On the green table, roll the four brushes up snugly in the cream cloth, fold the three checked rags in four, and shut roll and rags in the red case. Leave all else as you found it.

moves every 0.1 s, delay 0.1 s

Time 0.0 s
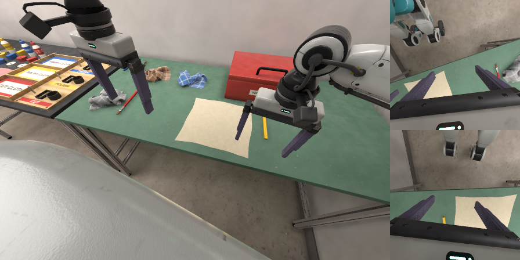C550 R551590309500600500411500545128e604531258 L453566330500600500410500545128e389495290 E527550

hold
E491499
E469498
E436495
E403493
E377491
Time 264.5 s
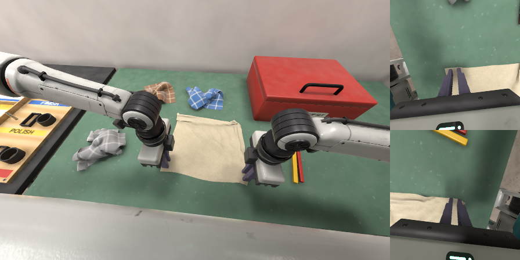C554 R544618287499600500489500401014e617554270 L475618298500600500511500599014e403528301 E506554

R499502495 L496501492
R498502495 L496502491
R498502495 L497502492
R498502495 L497502492
R498502494 L497502491
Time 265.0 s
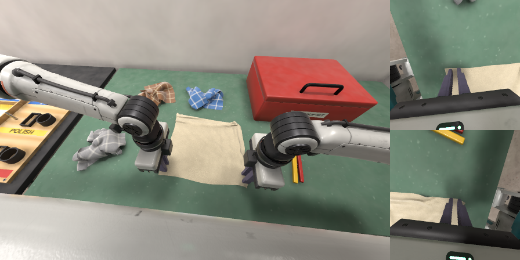C554 R543618285500600500488500401014e617554271 L474618294500600501511499599014e402528301 E506554

R498502494 L498502491
R498502495 L498502491
R498502495 L497502491
R498502496 L498502494
hold
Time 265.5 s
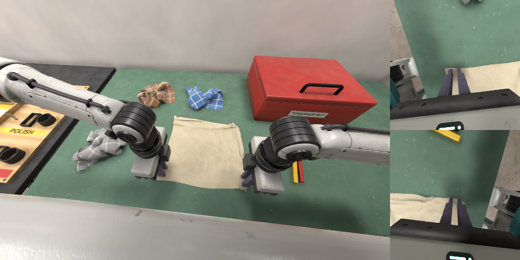C554 R542618282500600500488500401014e616555271 L473618290500600501511499599014e401529300 E506554

hold
R500494499 L499494499
R500486499 L499486499
R500481500 L500481500
R500481501 L500481501
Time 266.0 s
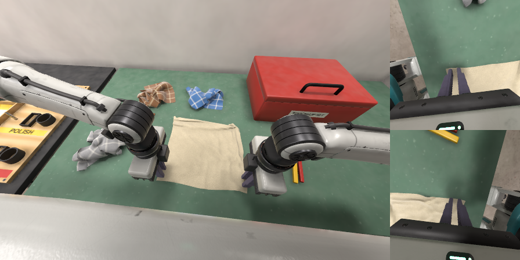C554 R542615281500600500489500401014e616554272 L472615289500600500511500599014e401527300 E506554

R502483502 L498483504
R504485502500501500504 L495485508500500500506
R509488503500507500500 L490489516
R513492506500513500508 L485492524500500500512
R516495507500516500500 L481494530
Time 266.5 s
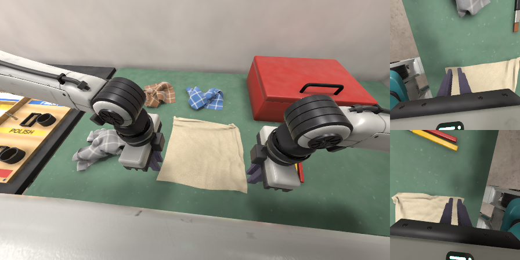C554 R544606282500600500484500401014e618549272 L470606293500600500511500599020e397523297 E506554

R518497508500516500503 L478495534500500500506
R520497508500516500500 L477496535
R520497508499517500504 L477497536500500500506
R519497508499517500500 L478497535
R519498508500516499504 L478497535500500501506e494498494
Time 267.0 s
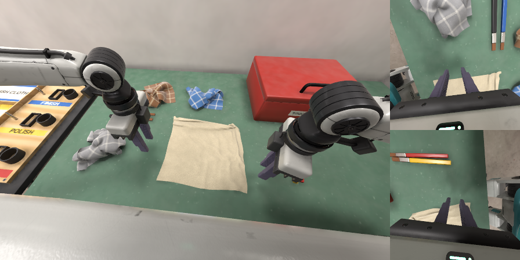C554 R554604287499600500455500411029e625547263 L458603311501600500511500599038e387524289 E506554

R519498509500516499500 L478496536e496498496
R519497509500516500503 L478496536501500500506e499498498
R519496508500516500500 L477496535
R519497508500517500504 L477496535501500501506
R519497508500517500500 L478496535500500501500
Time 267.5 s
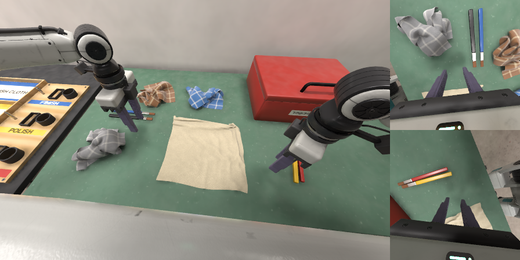C554 R564601291500600500429499429036e630544255 L446600331501600499511501599050e385523287 E506554

R519497508500516500504 L479497535500500500506
R519497508500516499500 L479498532
R519498508500516499504 L481500528
R519497508500516500500 L485503521
R519497508500517500503 L488506515
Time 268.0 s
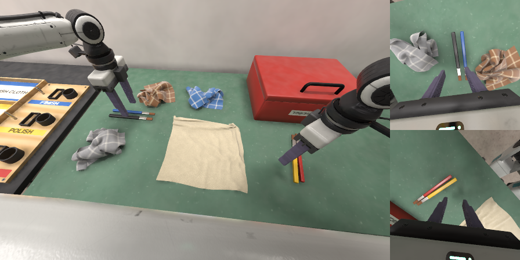C554 R575600296500600500411500455048e633542249 L434599349501600499511501599062e388524290 E506554

R519497508500517500500 L491509510
R519497508501516500504 L492511506
R518499508501516500500 L493512504
R516501507500516499500 L493510504
R513504506500514499500 L496507503
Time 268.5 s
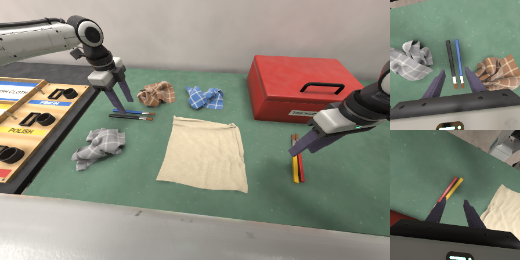C554 R585598300499600500401499485055e634541244 L429604354500600499511501599062e389527291 E506554

R511506505500512500500
R508509504500511500500 L500500500
R507511503500511500500e501498497
R506512503500511500500
R506510503500511500500
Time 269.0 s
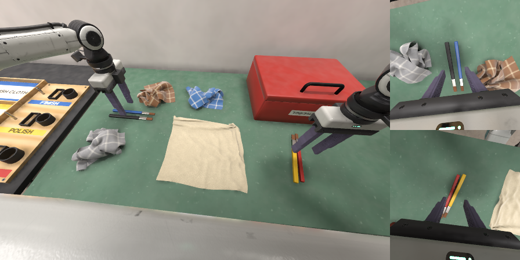C554 R590602303500600500400500509055e635541242 L428606355500600499511501599062e389528291 E506554

R503506502500507500500
hold
hold
R501508500500502500496 L501507500500500500497
R503516500500504500493 L502514500500500500496
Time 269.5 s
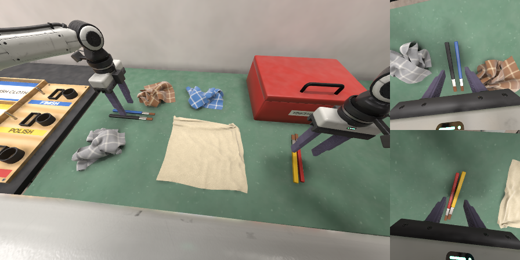C554 R592605303500600500402500520055e635541242 L428606355500600499511501599062e389528291 E506554

R503518501500505500500 L502517500e502504502
R503517501500506500496 L501516499501500500500e500502500
R503517501501506499500 L502516500501500500495
R503516500501505499500 L501515500
R501510500 L501509500
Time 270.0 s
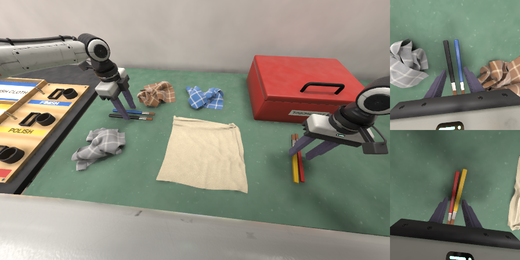C554 R594614304500600500404500529044e635543241 L429614354500600500511500599056e390530292 E506554

hold
R500500500
R500500500500500500495 L500500500500500500494
hold
hold
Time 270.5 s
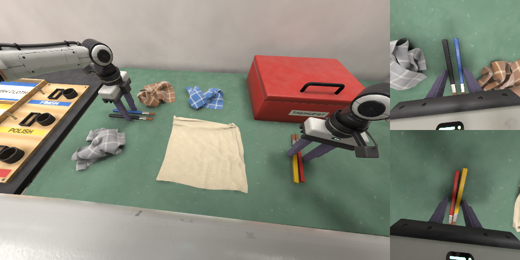C554 R594617304501600500405501531044e635544241 L429616354500600500511500599050e390531293 E506554

hold
R500500501500500500496 L500500500500501500494
hold
R500500500
R500500500500500500495 L500500500500499500493
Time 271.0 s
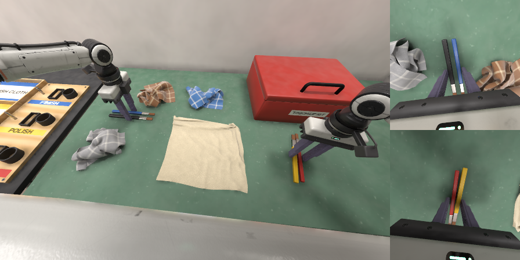C554 R594617304501600500405501532035e635544241 L429616354500600500512500599044e390531293 E506554

hold
hold
R500500500500500500495 L500500500500500500494
hold
R500500500500500500495 L500500500500501500494
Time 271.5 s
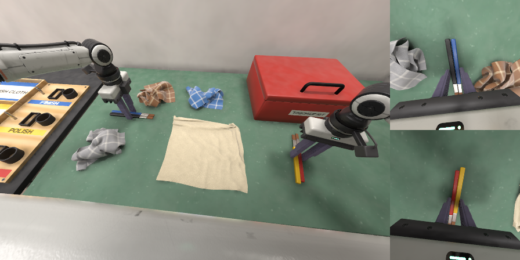C554 R594617304501600500405501532026e635544241 L429616354500600500511500599031e390531293 E506554

hold
hold
hold
R500500500500500500505
hold
hold
hold
hold
hold
hold
hold
hold
hold
hold
hold
hold
hold
hold
hold
hold
hold
hold
hold
hold
hold
hold
hold
hold
hold
hold
hold
hold
hold
hold
hold
hold
hold
hold
hold
hold
hold
hold
hold
hold
hold
hold
hold
hold
hold
R500500500500500500504 L500500500500500500493
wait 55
R500491500 L502491500
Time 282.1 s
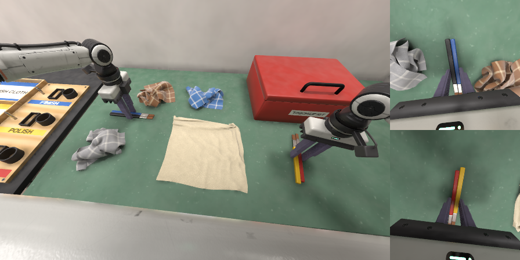C554 R594617304501600500405501532025e635544241 L429616354500600500512500599027e390531293 E506554

R500481500500500501500 L504482500501499500500
R500477499 L504478499
R500478499 L504479499
R500480500499501500500 L507481498
R500483500499502500500 L512484496
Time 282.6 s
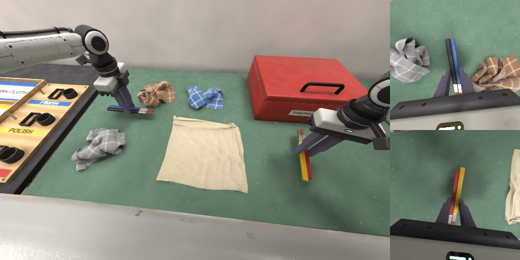C554 R594607304500600500405500532025e635542240 L431607354500600501511499599027e389528292 E506554

R499488500500506500500 L520488493
R498492500500511500500 L527493490e509493507
R497495500500513500500 L533497488e511493508
R497498501500513500500 L536499487e513495509
R497499500500513500500 L538500486
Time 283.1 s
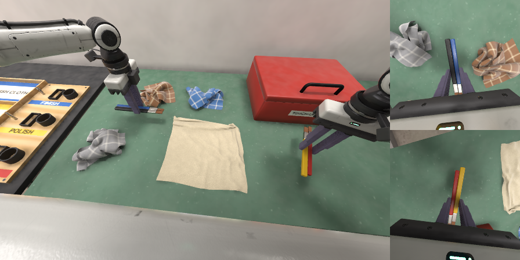C554 R593602304500600500412500547025e635541242 L445603349500600501511499599027e393525294 E506554

R497498500500514501500 L538500486
R497498500500514501500 L538500485
R497499500500513500500 L538500485
R497498500500513500500 L538500486e521496511
R497498500500514500500 L538500486e523495511
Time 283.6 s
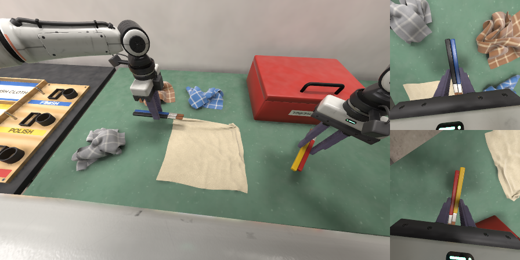C554 R591601304500600500427500568025e635541242 L466602341500600501511499599027e402524300 E506554

R498498500500514500500 L537500486e525496511
R498499500500513500500 L537500486
R497498500500513500500 L538500486
R497498500500513500500 L538500486
R497498500500513500500 L538500486
